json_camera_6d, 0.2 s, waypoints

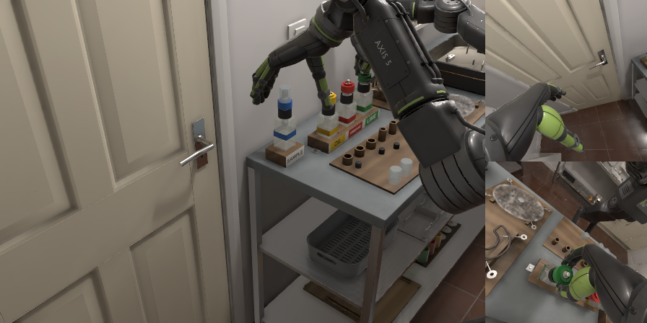R 395 -279 1627, -10 75 66, 69 53 -50, 35, tips 15 22 124, 24 74 125, 6 72 125, -10 43 56, -22 42 51. L 91 -111 878, 5 84 54, 90 20 -38, 96, tips 15 12 123, 21 -106 124, 4 -106 125, -13 -107 122, -28 -104 102. Base. Camera 831, -4 -84 -54
{"right": {"position": [0.395, -0.279, 1.627], "rotation": [0.718, -0.404, 0.567, 0.690, 0.526, -0.498], "gripper": 0.035, "thumb": [0.015, 0.022, 0.124], "index": [0.024, 0.074, 0.125], "middle": [0.006, 0.072, 0.125], "ring": [-0.010, 0.043, 0.056], "little": [-0.022, 0.042, 0.051]}, "left": {"position": [0.091, -0.111, 0.878], "rotation": [0.424, -0.510, 0.749, 0.905, 0.196, -0.379], "gripper": 0.096, "thumb": [0.015, 0.012, 0.123], "index": [0.021, -0.106, 0.124], "middle": [0.004, -0.106, 0.125], "ring": [-0.013, -0.107, 0.122], "little": [-0.028, -0.104, 0.102]}, "base": [0.000, 0.000, 0.000]}

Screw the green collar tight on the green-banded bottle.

{"right": {"position": [0.396, -0.280, 1.628], "rotation": [0.951, -0.199, 0.236, 0.308, 0.665, -0.680], "gripper": 0.021, "thumb": [0.018, 0.042, 0.119], "index": [0.022, 0.063, 0.123], "middle": [0.006, 0.064, 0.122], "ring": [-0.010, 0.042, 0.056], "little": [-0.021, 0.041, 0.051]}, "left": {"position": [0.091, -0.111, 0.878], "rotation": [0.424, -0.511, 0.748, 0.905, 0.195, -0.379], "gripper": 0.096, "thumb": [0.015, 0.012, 0.123], "index": [0.021, -0.106, 0.124], "middle": [0.004, -0.106, 0.125], "ring": [-0.013, -0.107, 0.122], "little": [-0.028, -0.104, 0.102]}, "base": [0.000, 0.000, 0.000]}
